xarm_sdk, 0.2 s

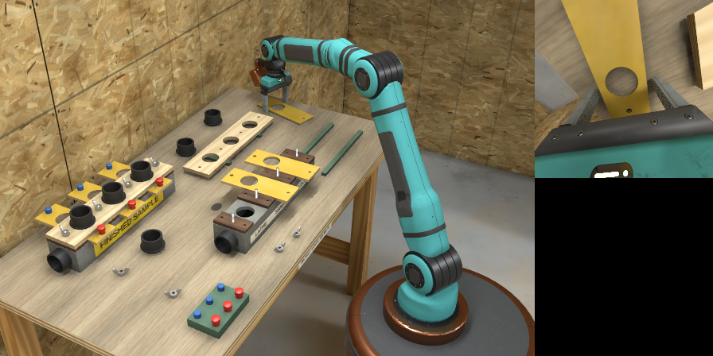R 782 -457 14, 0 0 -100, 33 94 0, 95. Base. Camera -120 1549 1157, 35 -75 -56, -91 -42 -1
arm.set_servo_cartesian([781.8, -457.4, 14.2, 179.8, -0.2, 160.6])
arm.set_gripper_position(731)
base.move(0.0, 0.0, 0.0)

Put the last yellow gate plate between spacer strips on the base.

arm.set_servo_cartesian([782.0, -456.9, 14.4, 179.8, 0.0, 160.6])
arm.set_gripper_position(434)
base.move(0.0, -0.2, 0.0)
